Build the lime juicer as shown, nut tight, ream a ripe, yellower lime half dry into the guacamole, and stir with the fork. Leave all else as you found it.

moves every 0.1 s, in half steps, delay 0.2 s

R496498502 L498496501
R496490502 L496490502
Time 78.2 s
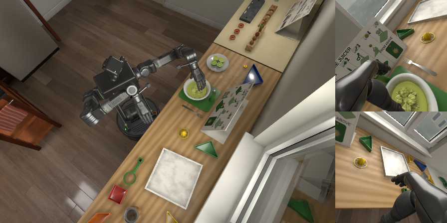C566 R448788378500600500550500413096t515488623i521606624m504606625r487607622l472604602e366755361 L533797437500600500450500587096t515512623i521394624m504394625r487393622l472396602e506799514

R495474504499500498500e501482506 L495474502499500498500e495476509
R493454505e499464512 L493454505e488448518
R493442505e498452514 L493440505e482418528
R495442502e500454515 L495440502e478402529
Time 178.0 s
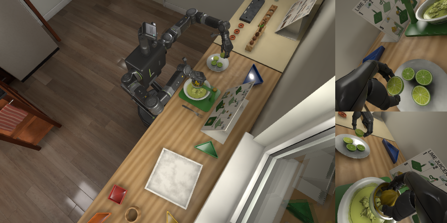C566 R538801444502600500599498511036t516520624i524570625m506571625r490543556l478542551e464761379 L598819517500600500466500594041t515483624i524425625m506429625r490457557l478458553e535783591

R497446499t500501500i500501500m500501500e495468509 L475464463481490513500
R494428501502500499500t500497500i500504500m500503500e493464510 L459444442472484521500
R484428503504498498500t500492500i500510500m500509500r500499502l501498502e489470505 L448432427466478528500
R455434511513492490500t500487500i500514500m500514500r500498506l500498506 L441422415462476532500
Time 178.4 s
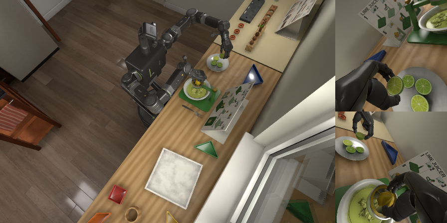C566 R539794444502600500599498511039t516519624i524572625m507573625r490543556l478542551e463758379 L595815512495600492462505592041t515483624i524425625m506429625r490457557l478458553e535783591

R424444520522486481500t500491500r500498504l500500504 L439420411459476536500t502493499m500502500
R399450529531480476500r500497504l500500502 L439420411460478537500
R386452533534476474500r500498504l500500502 L438422409462478538500
R382448530537474471500e412540443 L439424411463480540500
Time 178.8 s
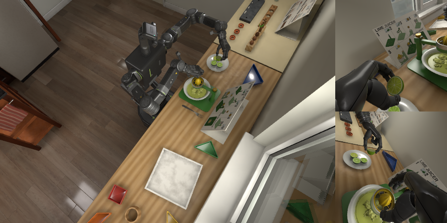C566 R529782448510599511598488517064t516507624i524586625m507586625r490541561l478540556e457755376 L583800494476590464445517581041t516482624i524425625m506428625r490457557l478458553e535783590

R387442521539474470500t499500500 L439424411465482544500
R406426495540474467500r500501501l501500502 L439422411465482546500
R431414463539476463500r500501501 L438426409465482546500
R469406430538478462500r500501501 L440426408465484546500
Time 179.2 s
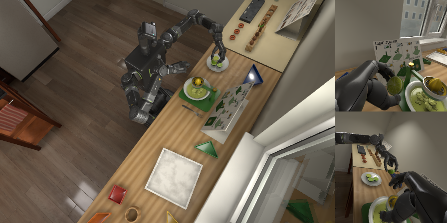C566 R507771454526589538589463527065t515506624i524587625m507587625r490539564l478540558e440763364 L570784475459569440429518568041t516482624i524425625m506428626r490457557l478458553e538783587

R502412414537478460500r500500501l500499501 L440428408465486546500t499494499i499504499m500503499e535498461
R539430404534482459500r500500501 L441428410468488547500e539490450
R563448400532484458500 L440428408469490549500
R578458400531488456500 L439426407467492549500
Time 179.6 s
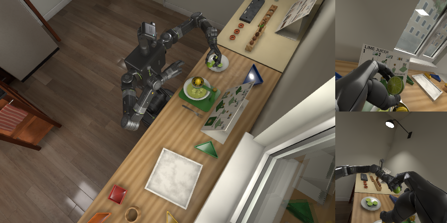C566 R502752442540567562570434527065t515506624i524587625m507587625r490540566l479539559e423778358 L557768457450539423418508557041t515482624i523425625m506428625r490457557l478458553e545783580

R584464402529488457500 L439428407467496549500
R580468408528490459500 L440432413471498548500
R575472417528490464500e596576554 L445436419472498545500
R557480436522492471500 L456448441477498536500
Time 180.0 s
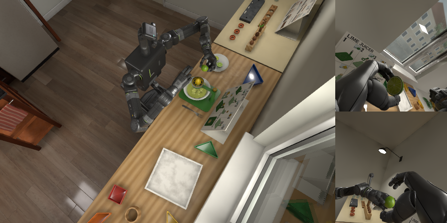C566 R518743423549540577545413517065t515506624i524587625m507587625r490540566l479539560e432799361 L545753438446504416416492554041t515483624i523425625m506429625r490457557l478458553e554781565

R536486458515494478500 L470462461484498524500
R517490479 L483478481493498514500
R505494496
L498498501498500501500
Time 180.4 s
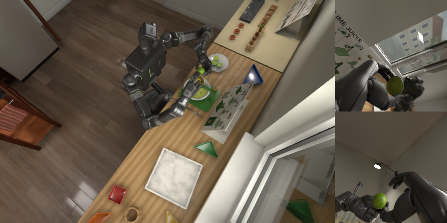C566 R529739411550520584528404506065t515506624i524587625m507587625r490540566l479539560e448811371 L538743426448481417419481555041t515483624i523425625m506429625r490457557l478458553e561784547

hold
hold
L498498501
hold
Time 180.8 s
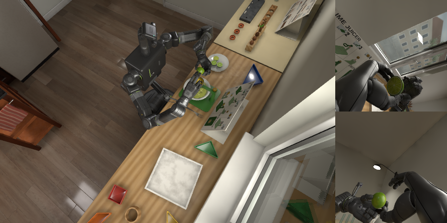C566 R529738411551520584527404506065t515506624i524587625m507587625r490540566l479539560e450811371 L537742426448479417419481555041t515483624i523425625m506429625r490457557l478458553e561784545

hold
L496500502
hold
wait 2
R506498519t500501500i500499500m500499500
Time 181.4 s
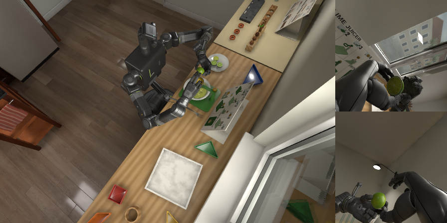C566 R529738411551520584528404506065t515506624i524587625m507587625r490540566l479539560e450811371 L537743426448479417419481555041t515483624i523425625m506429625r490457557l478458553e561785545

R515502539
R522504549
R521504548
R518504540
R514504531e510500507 Lt502493499i500503500
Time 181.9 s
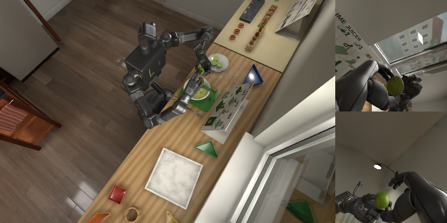C566 R532739416551520584528404506064t515507624i524586625m507586625r490540566l479539560e452811373 L537743426449479417419481555041t515483624i523425625m506429625r490457557l478458553e561785545

R507502516
hold
hold
Rt500503500i500497500m500497500
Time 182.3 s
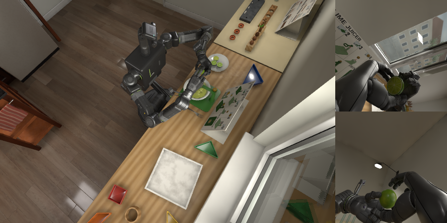C566 R536740423551520584528404506064t515507624i524586625m507586625r490540566l479539560e455811375 L537743426448479417419481555041t516482624i523425625m506428625r490457557l478458553e561785545

Rt500505500i500495500m500495500 Lt499494499
Rt500505500i500495500m500495500
Rt500505500i500495500m500495500
Rt500504500i500495500m500495500
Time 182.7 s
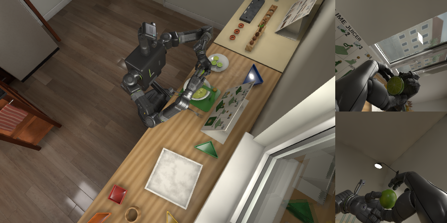C566 R535740423551520584528404506057t515511624i524582625m506583625r490540566l479539560e455811375 L537743426448479417419481555041t515482624i523425625m506428625r490457557l478458553e561785545

Rt500504500i500495500m500495500
Rt500504500i500495500m500495500
Rt500504500i500495500m500495500
Rt500499500i500495500m500495500
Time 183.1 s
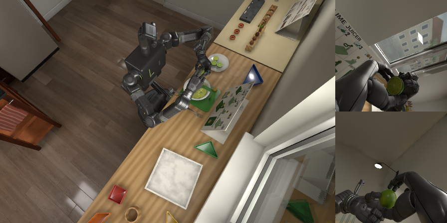C566 R535740423551520584528404506046t515515624i524576625m506576625r490540566l479539560e455811375 L537743426448479417419481555041t515482624i523425625m506428625r490457557l478458553e561785545

Rt500502500i500499500m500499500
Rt501508499i499498499m500498499r500501498l500501498
Rt501509499r500500497l501500497 Lt502493499
Rt501509499i499497500m500497499r500500497l501501497
Rt500508499i500496500m500496499r500500497l501501497
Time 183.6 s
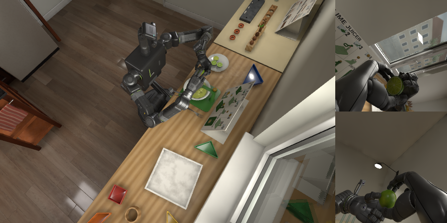C566 R535740423551520584528404506043t515516625i524574625m506574625r490540566l478539559e455811375 L537743426448479417419481555041t514482624i523425625m506428625r490457557l478458553e561785545

Rr500500497
Rr500500497l500500498
Rr500500497l500500498
hold
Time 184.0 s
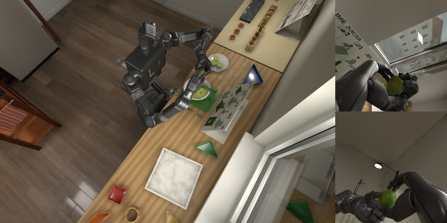C566 R535740423551520584528404506042t515517624i524574626m507574625r490540561l479540555e455811375 L537743426448479417419481555041t515482624i523425625m506428625r490457557l478458553e561785545

Lt500497500i500502500m500502500
Rr499501499l500501499 Lt500499500i500501500m500501500
Lt500501500i500499500m500499500
Lt500501500i500498500m500498500
Rr500501499 Lt500502500i500497500m500497500
Lt500503500i500497500m500497500
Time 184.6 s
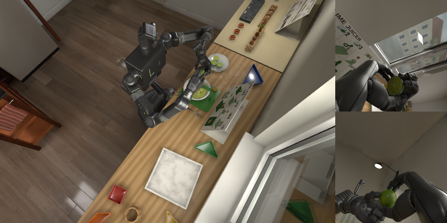C566 R535740423551520584528404506041t515517624i524574626m507574625r490541558l478541553e455811375 L537743426448479417419481555043t515484624i524423625m506427626r490457557l478458553e561785545

Lt500507500i500493500m500489500r500500502l500500502
Lt500505500i500495500
Lr500503504l501502504
Li500499500r500501504l500501503
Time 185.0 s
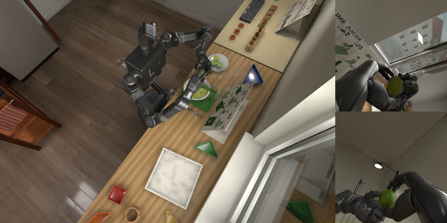C566 R535740423551520584528404506041t515517624i524574626m507574625r490542558l478541553e455811375 L537743426448479417419481555055t515489624i524418625m506419626r490458558l478458554e561785545

Lr500500502
Lr500500502l500500502
L506502515r500500502
L521508539
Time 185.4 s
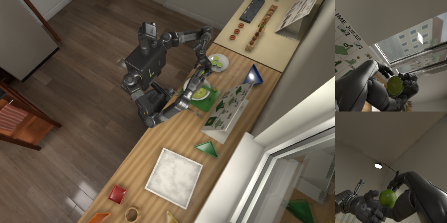C566 R535740423551520584528404506041t515517624i524574626m507574625r490542558l478541553e455811375 L537743426448479417419481555060t515491624i524416625m506415626r490459562l478460557e561785545

L539520559501500502500r500500502l501500501
L553532566505500507500
R498504505495500502500 L566548556507500512500l500501501
R500512509485498505500 L575562541510500518500r500501501l500501501
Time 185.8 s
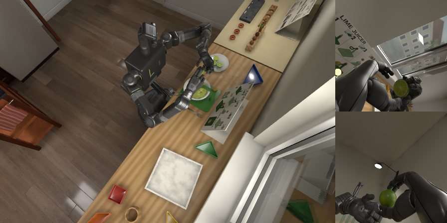C566 R535740423551520584528404506041t515517624i524574626m507574625r490542558l478541553e455811375 L543746434449479417419480555060t515491624i524416625m506415626r490459565l479460559e559785554

R502524514473496508500 L578574529513500520500
R504534520461496511500 L581574526514500522500
R505544526449494514500 L581576526515500524500
R506550533443492519500 L579574526514500522500
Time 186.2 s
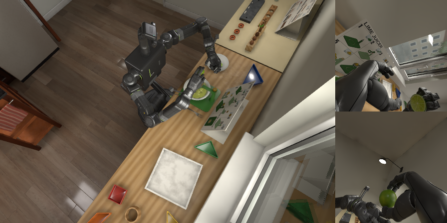C566 R536744425548533581531407519041t515517624i524574626m507574625r490542558l478541553e455809373 L559759442452480415422466553060t515491624i524416625m506415626r490460566l478461560e553786568

R507556536439490520500e516422493 L577574527514502522500
R509556535439488520500e522420501 L577574527514502522500
R509556535440488522500 L570566524511500521500
R508556538440486522500 L556552517510500518500
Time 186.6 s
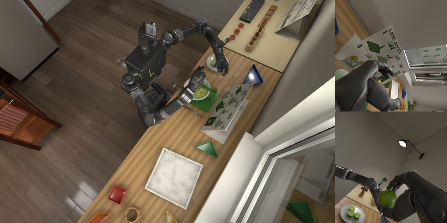C566 R538755430539563567539423550041t515517624i524574626m507574625r490542558l478541553e457796371 L574773447454480413428450549060t515491624i524416625m506415626r490460566l479461560e550791571

R508558538442486523500 L533532512507500510500
R508558538443484525500 L513514505
R507556536446484526500
R506548534451486524500
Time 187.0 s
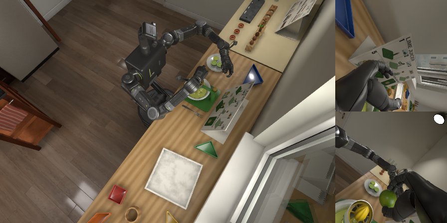C566 R540770437519592534542461582041t515517624i524574626m507574625r490542558l478541552e464781375 L586784451456481412436438546060t515491624i524416625m506415626r490460566l479461560e551794570

R505538526462490519500
R501526517474492511500
R500516509485496506500
hold
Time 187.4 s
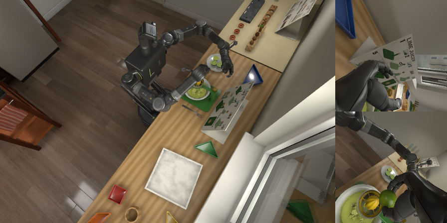C566 R541780443502600505538495593041t515517624i524574626m507574625r490542558l478541553e474771385 L587785451456481412435438545060t515491624i524416625m506415626r490460566l479461560e550795570

R498500501498500501500
hold
hold
hold
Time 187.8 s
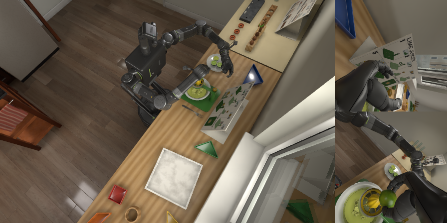C566 R541781443500600500536500593041t515517624i524574626m507574625r490542558l478541553e475770387 L586784451456481412435438545060t515491624i524416625m506415626r490460566l479461560e551795570

R496496500
L497496499
L499496498
hold
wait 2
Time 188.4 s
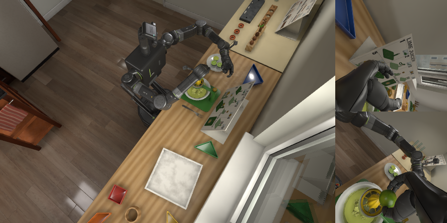C566 R541781443500600500536500593041t515517624i524574626m507574625r490542558l478541552e475770387 L587784451456481412435438545060t515491624i524416625m506415626r490460566l479461560e551795570

R488514503t502515497i499492498m499492498r500500501e494504492
R480528504t503527493i498486496m499487496
R479534503t503535489i498482495m499483494r500501500
R484530503r500501498l500500499
R490524502t503535489i498482495m500483494
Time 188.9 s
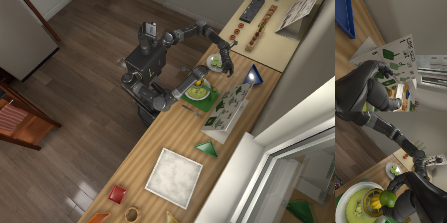C566 R539785444500600500536500593038t516519624i524572625m506573625r490542558l478541553e474771386 L587784451456481412435438545060t515491624i524416625m506415626r490460566l479461560e551795570

R495520502
R496516500r500501499
R497516499
R497514499
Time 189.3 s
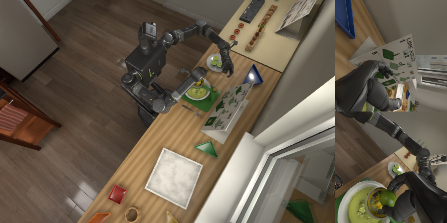C566 R538790444500600500536500593037t516520624i523572625m506572625r490542557l478541552e473775384 L587784451456481412435438545060t515491624i524416625m506415626r490460566l479461560e551795570

hold
hold
hold
hold
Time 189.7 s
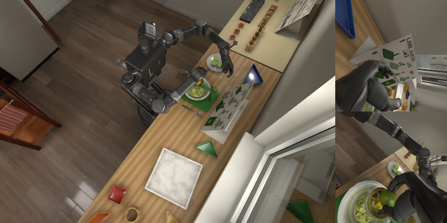C566 R538791444501600501536499593037t516520624i523572625m506572624r490543556l478541552e473776383 L587784451456481412435439545060t515491624i524416625m506415626r490460566l479461560e551795570

hold
hold
Rt502534489l500501499
hold
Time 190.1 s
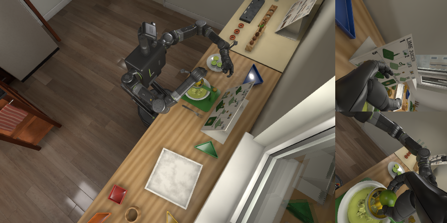C566 R538791444501600501536499593037t516520624i523572625m506572624r490543556l478541552e473776383 L587784451456481412435438545060t515491624i524416625m506415626r490460566l479461560e551795570

hold
hold
hold
hold
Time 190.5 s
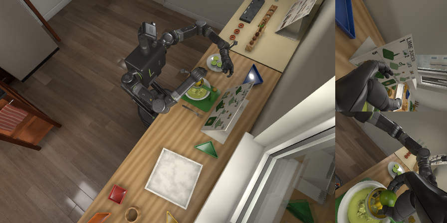C566 R538791444500600501536499593037t516520624i523572625m506572624r490543556l478542551e473776383 L587784451456481412435439545060t515491624i524416625m506415626r490460566l479461560e551795570

hold
hold
R497510497498544501500
R498512496498588501500
